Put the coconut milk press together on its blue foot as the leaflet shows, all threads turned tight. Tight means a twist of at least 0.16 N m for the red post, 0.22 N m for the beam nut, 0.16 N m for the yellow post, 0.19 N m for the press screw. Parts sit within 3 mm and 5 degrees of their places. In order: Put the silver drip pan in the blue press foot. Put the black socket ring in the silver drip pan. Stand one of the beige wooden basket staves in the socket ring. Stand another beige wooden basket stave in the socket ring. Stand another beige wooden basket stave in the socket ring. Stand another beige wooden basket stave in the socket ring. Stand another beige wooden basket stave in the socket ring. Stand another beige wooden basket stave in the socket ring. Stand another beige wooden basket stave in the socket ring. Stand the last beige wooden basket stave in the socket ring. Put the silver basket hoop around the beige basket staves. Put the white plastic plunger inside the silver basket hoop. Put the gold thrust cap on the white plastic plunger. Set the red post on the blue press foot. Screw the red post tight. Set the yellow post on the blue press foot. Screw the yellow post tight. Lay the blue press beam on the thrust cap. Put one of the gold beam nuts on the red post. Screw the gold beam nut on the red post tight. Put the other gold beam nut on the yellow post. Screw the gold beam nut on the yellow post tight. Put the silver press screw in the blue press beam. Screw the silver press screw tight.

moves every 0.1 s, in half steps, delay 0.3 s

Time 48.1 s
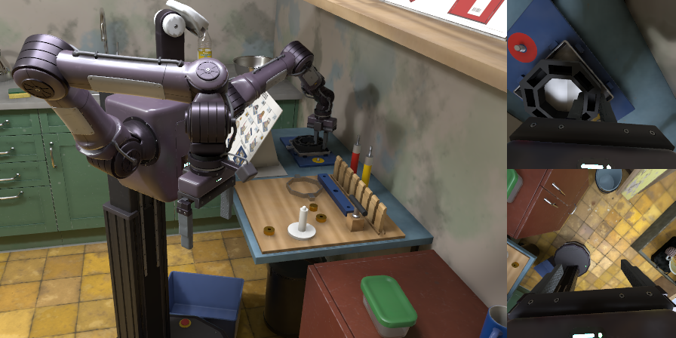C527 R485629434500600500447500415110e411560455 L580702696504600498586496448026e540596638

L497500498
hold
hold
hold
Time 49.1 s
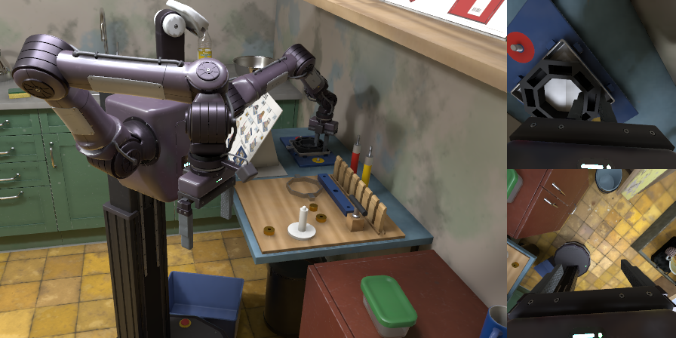C527 R485629434500600500447500415110e411560455 L580705696500600500586500448028e541598637

L497484498
L497456498
L500440484501508498500
L502440462501518498500
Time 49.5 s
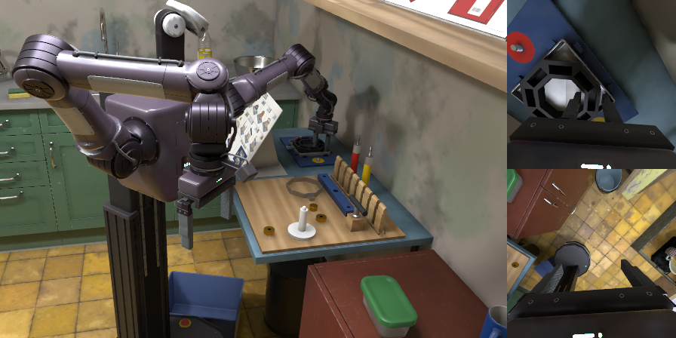C527 R485629434500600500447500415110e411560455 L580704696500600499586500448039e541598637

L504446433500530500500
L510450408499542502500e517452420
L513456391500552500500e516454405
L510462383500558500500e514462397
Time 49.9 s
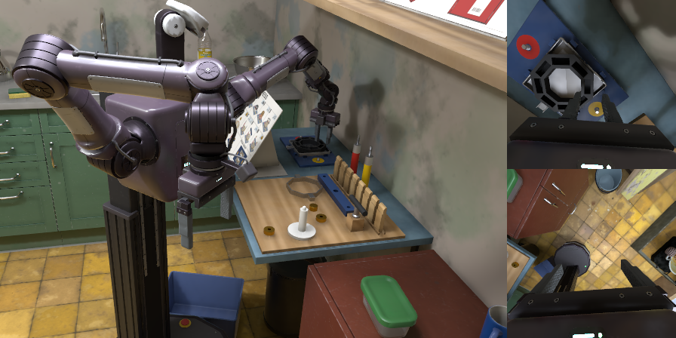C527 R485629434500600500447500415110e411560455 L580692690501600500580499440039e542590631

L509466382500560500500
L511470382500562500500
L513474380499566502500
L511478379499570502500
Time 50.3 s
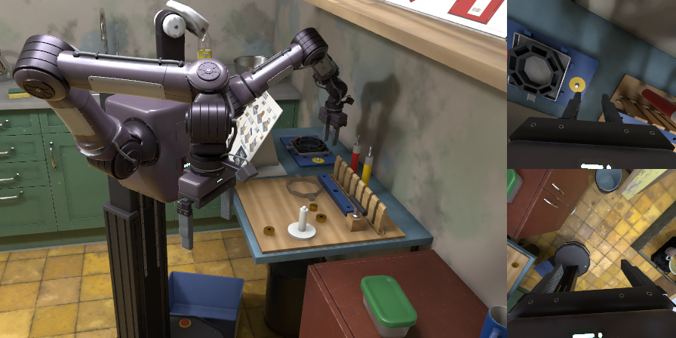C527 R485630434500600500447500415110e412561455 L583683666501600500549500413039e545580610

L513484380500574500500
L515488379498574499500
L518492378497572501500
L521494380500566500500e475506428
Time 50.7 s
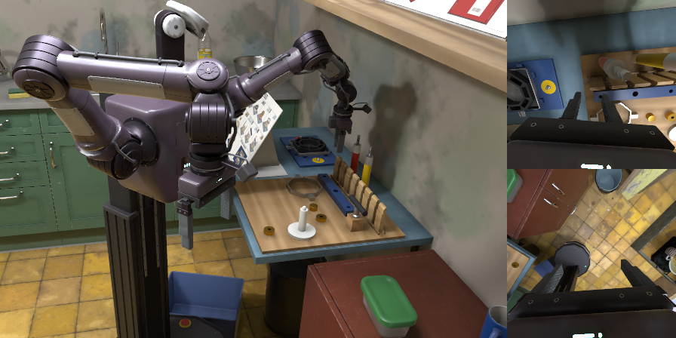C527 R485629434500600500447500415110e411561455 L587678639500600500499500400039e545577586

L526496381500560500500e473504435
L529496380500556500500
L529498383500552500500
L531498384498550499500
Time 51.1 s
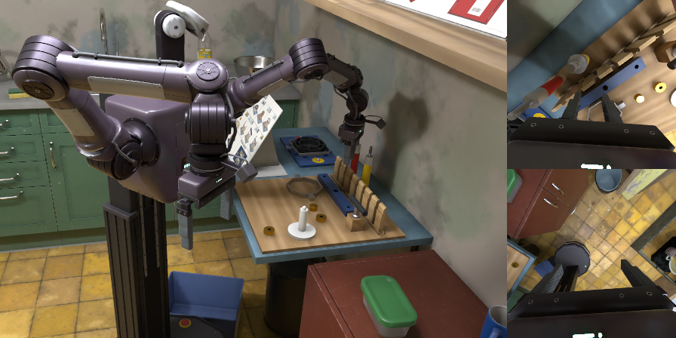C527 R485630434500600500447500415110e411561455 L592677612500600500447501415039e540578566

L534498383498548499500
L536500384500546500500
L533504392500540500500
L529506408498534499500
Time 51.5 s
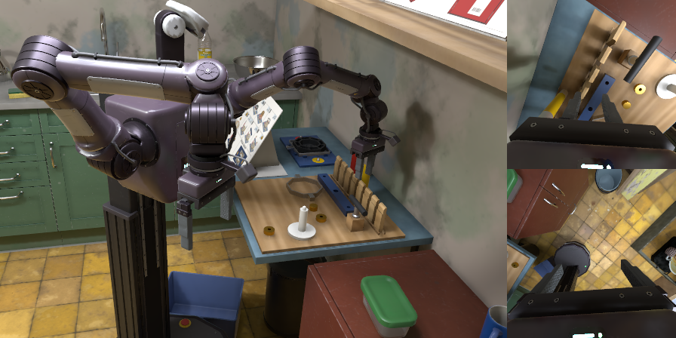C527 R485630434500600500447500415110e411560455 L599677585501600500418501443039e535581554

L521510433497526501500
L513514461498516499500
L506514482498508499500
L502508492498504499500
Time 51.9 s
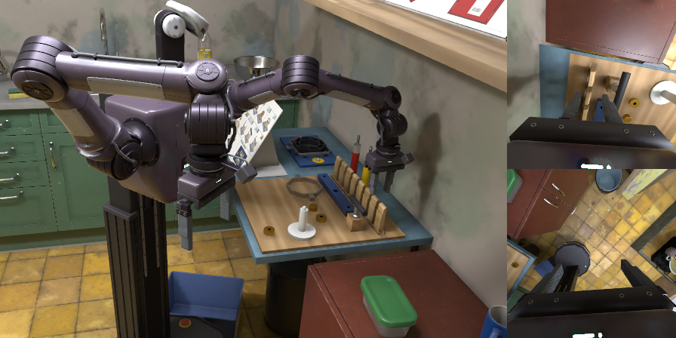C527 R485630434500600500447500415110e411561455 L606678562500600500405500470039e534585548

L499504497500502500500
hold
hold
hold
